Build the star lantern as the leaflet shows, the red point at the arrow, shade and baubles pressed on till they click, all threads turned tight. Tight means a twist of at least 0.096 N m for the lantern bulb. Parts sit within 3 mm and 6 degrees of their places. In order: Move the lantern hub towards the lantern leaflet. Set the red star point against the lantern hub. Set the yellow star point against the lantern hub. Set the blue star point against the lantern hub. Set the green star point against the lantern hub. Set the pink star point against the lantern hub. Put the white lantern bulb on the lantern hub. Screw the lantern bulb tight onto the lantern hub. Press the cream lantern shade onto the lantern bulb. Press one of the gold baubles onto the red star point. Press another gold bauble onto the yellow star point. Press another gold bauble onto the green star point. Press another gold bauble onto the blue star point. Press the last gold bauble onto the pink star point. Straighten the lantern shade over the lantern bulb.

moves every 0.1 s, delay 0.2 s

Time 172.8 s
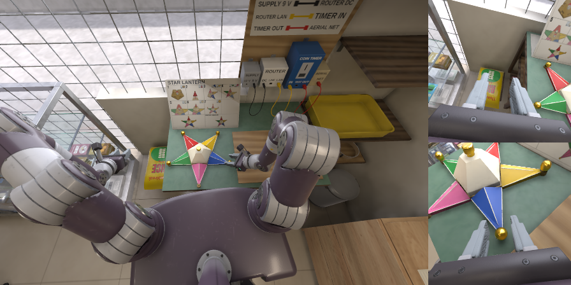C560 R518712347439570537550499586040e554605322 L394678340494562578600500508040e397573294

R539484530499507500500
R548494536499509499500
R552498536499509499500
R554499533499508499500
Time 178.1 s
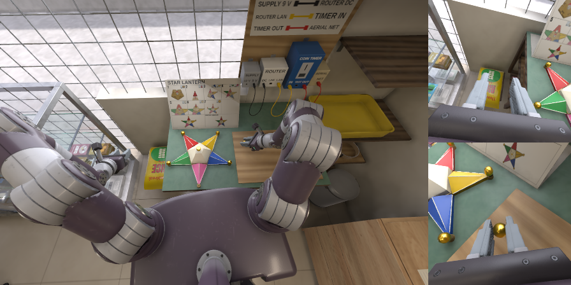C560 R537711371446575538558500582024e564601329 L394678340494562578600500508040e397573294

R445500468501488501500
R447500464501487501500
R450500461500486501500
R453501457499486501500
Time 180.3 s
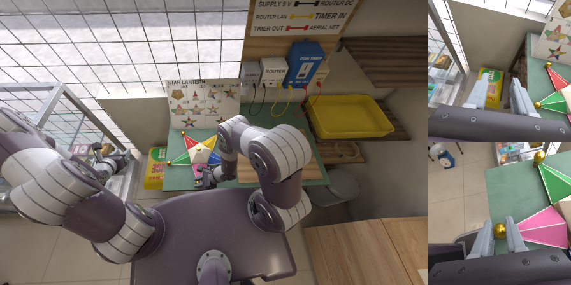C560 R476717314433574499499500600024e514604316 L394678340494562578600500508040e398573295

hold
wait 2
R502500498
R503501498
R503501498
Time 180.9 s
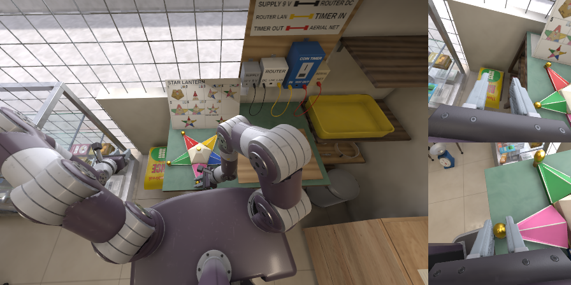C560 R476717314433574499499500600024e515604316 L394678340494562578600500508040e398573295

R502502498500499500500
R501504499
R501504499
R501504499
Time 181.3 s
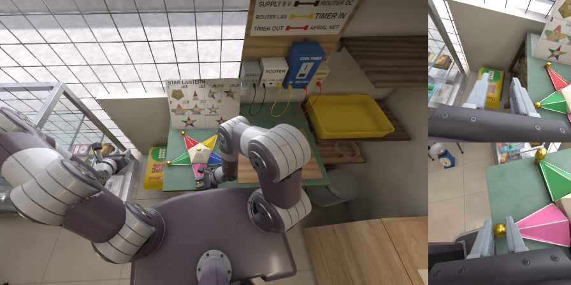C560 R477718313433574499498500600024e515605317 L394678340494562578600500508040e398573295

R501505500
R501505500
R501504499
R501503499
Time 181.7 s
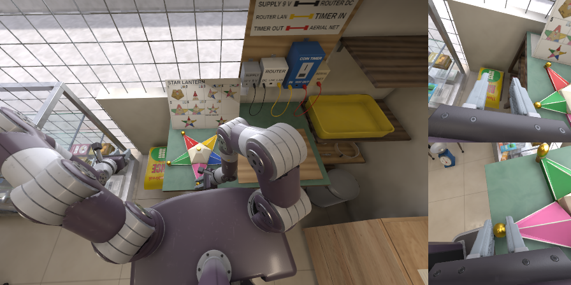C560 R477720313433574498498500600024e515608317 L394678340494562578600500508040e398573295

R501504499
R501505499
R501506499
R501507500
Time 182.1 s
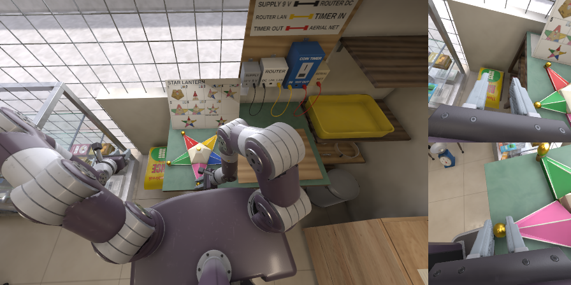C560 R477721314433574499498500600024e515609318 L394678340494562578600500508040e397573295

R501500500
hold
hold
hold
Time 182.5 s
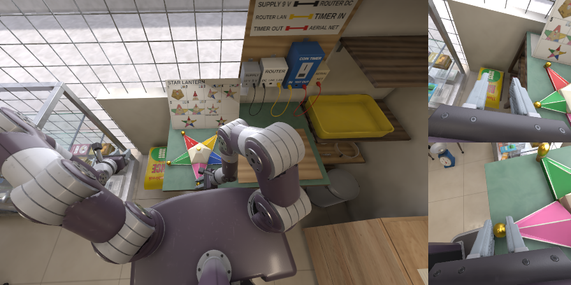C560 R477721314433574499498499600024e515609318 L394678340494562578600500508040e397573295

hold
hold
hold
R500500499
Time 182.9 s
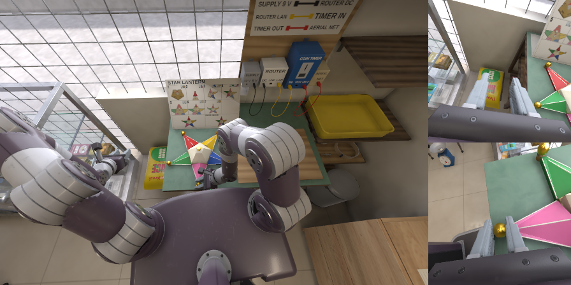C560 R477721314433574499498499600024e515609317 L394678340494562578600500508040e398573295

hold
R500500499499500500515
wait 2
R500501499500500500500
R500499499
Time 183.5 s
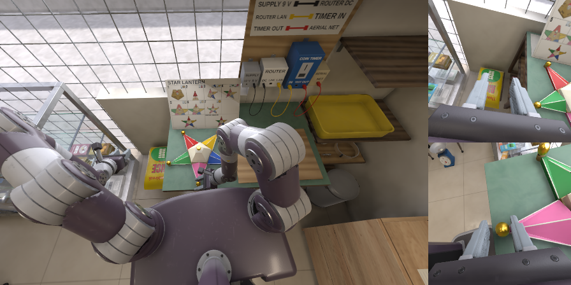C560 R477721314433574499498500600039e514608317 L394678340494562578600500508040e397573295

R501490499
R501478500
R501464504500501500500
R500454511500503500531
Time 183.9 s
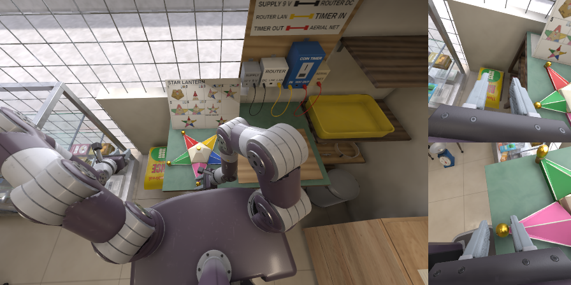C560 R477718313433574499498500600039e515607316 L394678340494562578600500508040e398573294

R498453525499505501500
R497457538499508501500
R497461547500510500500
R496466550500511500500
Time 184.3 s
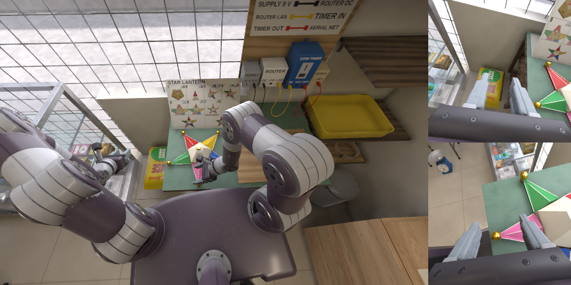C560 R476699322433574503505500600070e518589315 L394678340494562578600500508040e398573295

R497470548500510500500
R498473542500509500500
R499480531500507500500
R499488519501504500500
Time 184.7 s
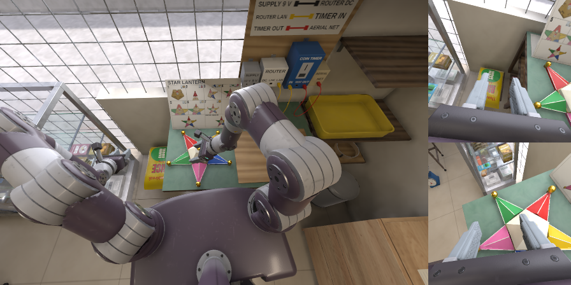C560 R474685343435575513520500598070e521576316 L394678340494562578600500508040e398573294

R500493509501502501500
hold
R501499499
hold
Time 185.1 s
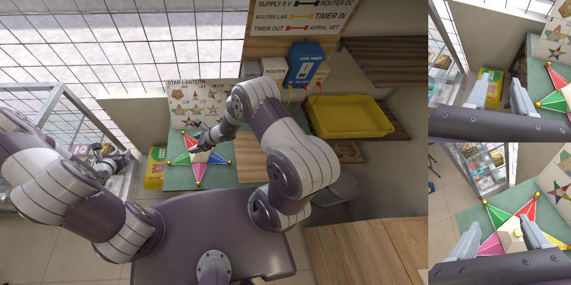C560 R474680351435574517526500597070e522572317 L394678340494562578600500508040e398573294

R501501500500500500493
R502509504501502502500
R504518509502503505500
R506528514503504508493
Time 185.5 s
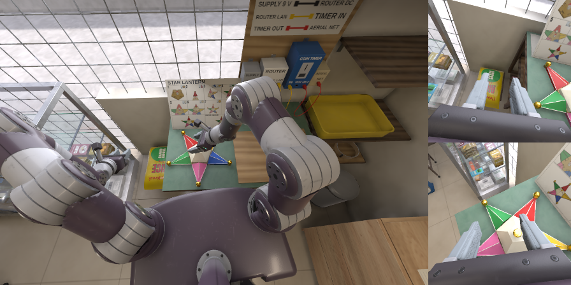C560 R473681351435574517526500597063e522572318 L394678340494562578600500508040e398573294

R507533517503505510500
R506527515503505508493
R505518509503503506500
R503509503502502503495
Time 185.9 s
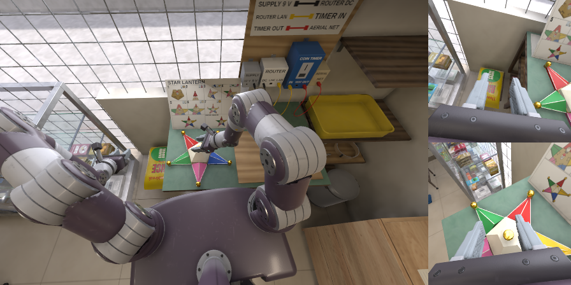C560 R475694358428565524532501595049e524587324 L394678340494562578600500508040e398573294

R502502500
hold
hold
R500508500500500500496
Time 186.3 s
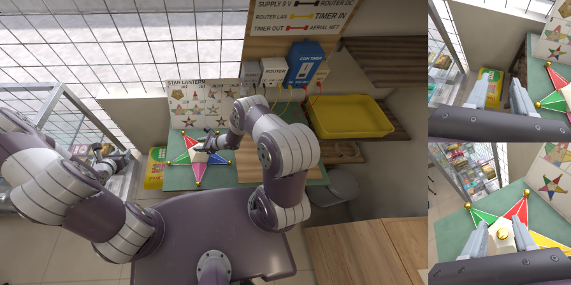C560 R476697360426562527534500594044e525594327 L394678340494562578600500508040e398573294

R500517501
R500516501500500501496
R501512500
R502506499501500500500
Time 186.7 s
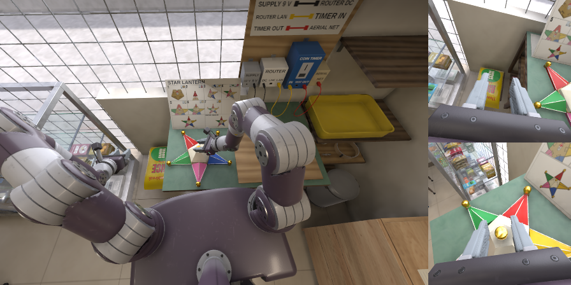C560 R476702360426562526534500594036e524598328 L394678340494562578600500508040e398573294

hold
hold
hold
R500500499500500500496
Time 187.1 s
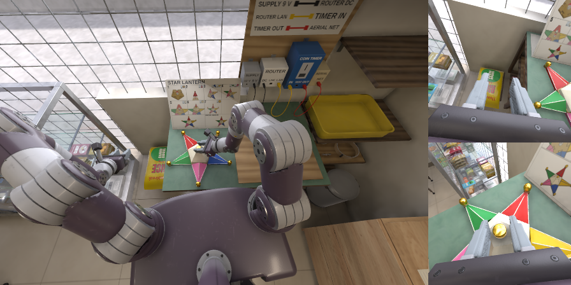C560 R476705360426561527534500594036e524601329 L394678340494562578600500508040e398573294

hold
R501499499500500500496
hold
R501499499500500500496
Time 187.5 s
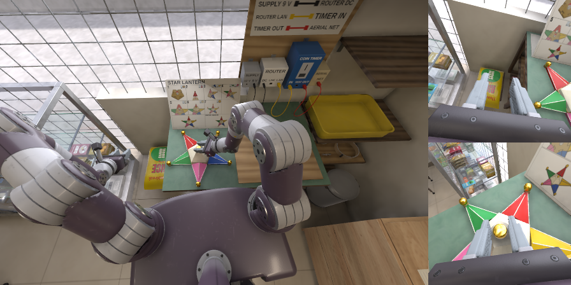C560 R476705360426561527534500594028e524601329 L394678340494562578600500508040e398573294

hold
R501499500500500500496
hold
R501499499500500500496
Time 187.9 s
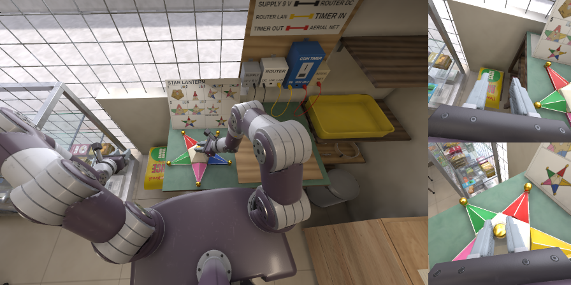C560 R476705360426562527534500594023e524601329 L394678340494562578600500508040e398573294

R501499499
R501499499500500501496
hold
R501499499500500500505
hold
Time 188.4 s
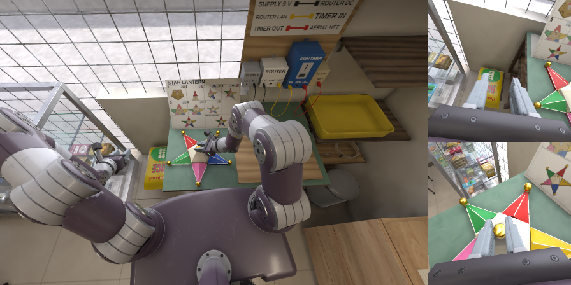C560 R476705360426561527534500594022e524601329 L394678340494562578600500508040e398573294

hold
hold
R501499498
R501499497
R501499497
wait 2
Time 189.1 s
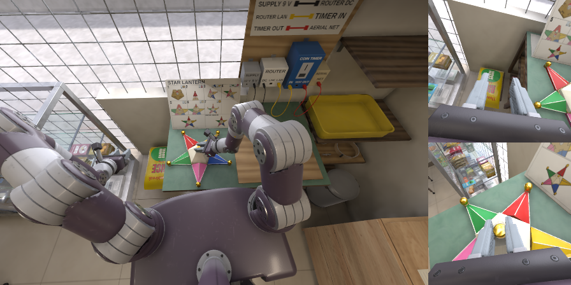C560 R476705359426561527534500594022e524601328 L394678340494562578600500508040e398573294

hold
R501499499500500500518
hold
hold
hold
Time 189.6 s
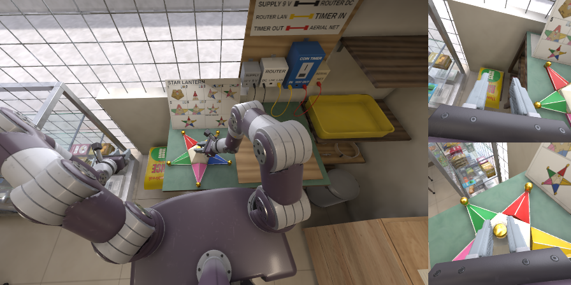C560 R476705359426561527534500594041e524601328 L394678340494562578600500508040e398573294

R501497500
R501488499
R502477499
R505465500500501500500
R510456503500503500530
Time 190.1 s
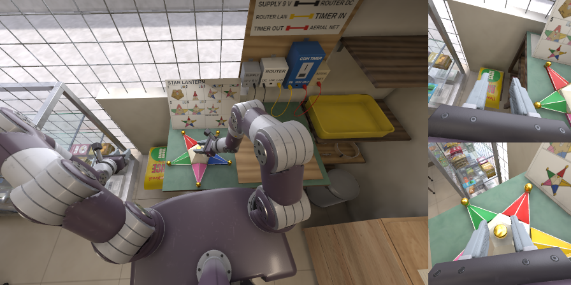C560 R476702359426562527534500594040e524599328 L394678340494562578600500508040e398573294

R519454506500505501500
R529456510500508501500
R537460513499510500500
R541464515499511500500
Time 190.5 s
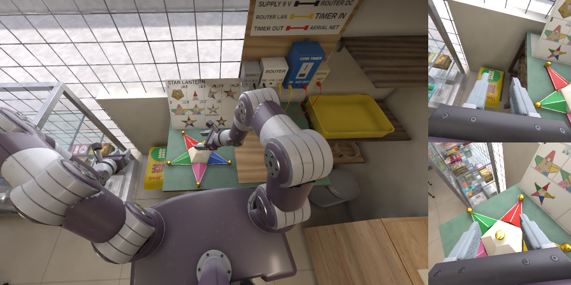C560 R481685361427561531538499592070e529583323 L394678340494562578600500508040e398573294

R538469514500510500500
R531475512500509500500
R522483508500507500500
R514490504500504500500
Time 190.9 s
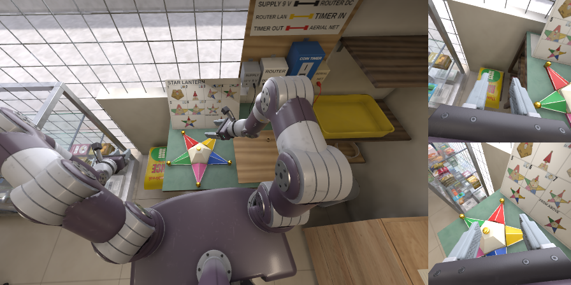C560 R497669367433561542552500585070e538569316 L394678340494562578600500508040e397573294

R507494502
hold
hold
hold
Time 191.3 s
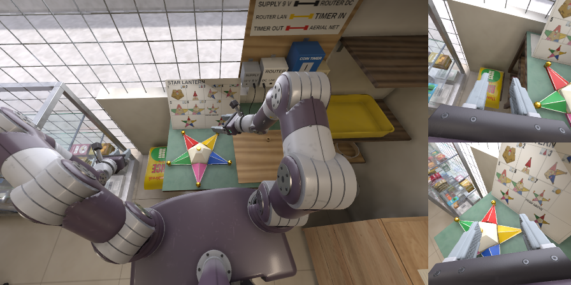C560 R503663370436561546558500581070e541565313 L394678340494562578600500508040e397573295

hold
hold
hold
hold
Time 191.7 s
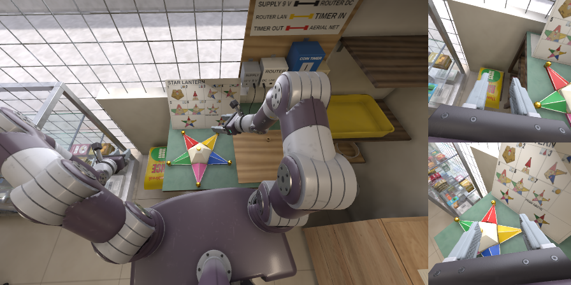C560 R503663370436561546558500581070e541565313 L394678340494562578600500508040e397573294

hold
hold
hold
hold
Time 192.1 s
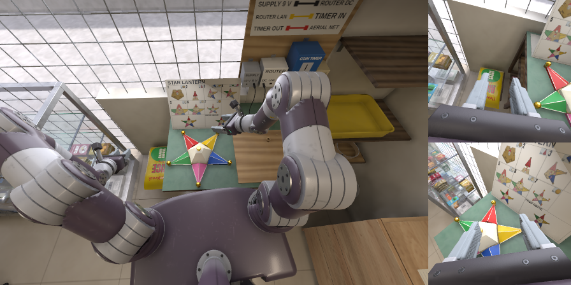C560 R503663370436561546558500581070e541565313 L394678340494562578600500508040e397573294

done
